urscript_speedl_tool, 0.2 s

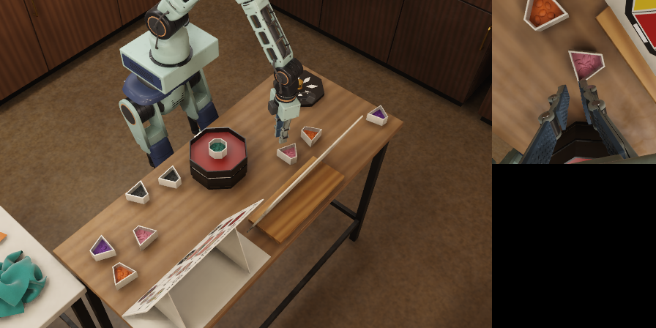R 130 1380 1222, -2 100 1, 40 2 -92, 20. Base. Camera 1479, 1 78 62, 100 -1 0

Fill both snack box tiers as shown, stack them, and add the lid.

speedl(in_tool([0.070, 0.007, 0.071, 0.01, 0.01, -0.06]), a=5)
rq_move(219)
set_base([0.000, 0.000, 0.00])
